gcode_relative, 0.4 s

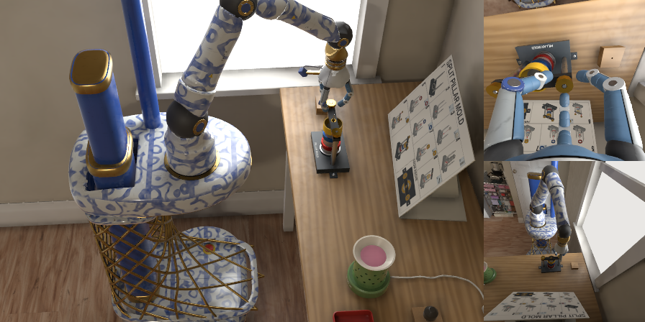R 478 176 166, -1 0 -100, 59 81 -1, 43, tips 0 -29 146, 26 15 146, -25 15 147. Base. Camera 179 -1242 1537, 1 66 -75, 100 -4 -2

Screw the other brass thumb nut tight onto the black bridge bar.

G91 G1 X0.2 Y0.0 Z-0.4 A0.4 B0.0 C51.4 S43.1
